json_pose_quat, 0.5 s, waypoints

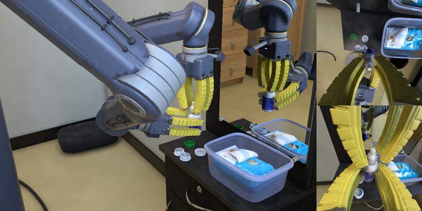R 568 -29 127, 96 6 -29, 6 -100 0, 32. L 563 -29 172, 0 0 -100, 40 -91 -1, 25. Camera 199 -868 568, 27 88 -39, 95 -31 -3
{"right": {"position": [0.568, -0.029, 0.127], "rotation": [0.019, -0.802, -0.024, -0.597], "gripper": 0.032}, "left": {"position": [0.563, -0.029, 0.172], "rotation": [0.003, -0.979, -0.206, 0.000], "gripper": 0.025}}

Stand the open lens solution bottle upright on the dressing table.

{"right": {"gripper": 0.000}, "left": {"position": [0.564, -0.029, 0.173], "rotation": [-0.003, -0.956, 0.293, 0.001], "gripper": 0.024}}
